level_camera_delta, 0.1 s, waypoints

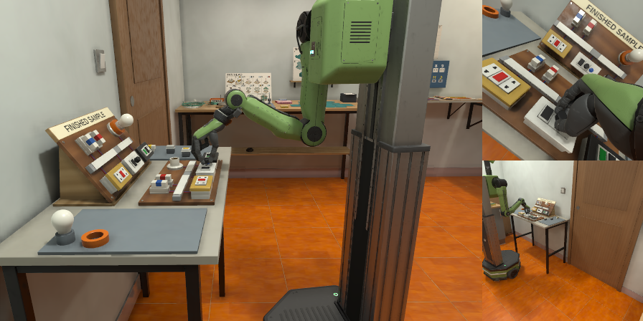R -119 325 1115, 2 100 -4, -99 1 -13, 9, tips 14 35 124, 24 58 126, 6 59 124, -10 44 55. Base. Camera 1200, 0 28 96, 100 1 0

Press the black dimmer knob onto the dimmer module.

R500504500500500500491t502514495i498491497m500495498r500500500
